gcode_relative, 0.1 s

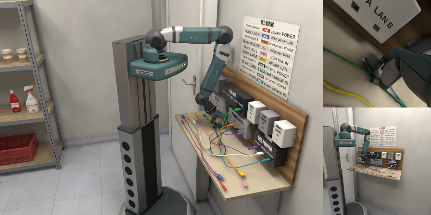R 335 226 876, 2 -2 -100, 77 64 0, 1, tips 18 33 106, 19 55 108, 7 43 75. Base. Camera 885 -1097 1664, -54 73 -41, 81 58 -3

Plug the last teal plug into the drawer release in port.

G91 G1 X0.0 Y0.0 Z0.0 A0.0 B0.0 C0.0 S0.4
M100 (index) -0.2 -1.4 -0.5
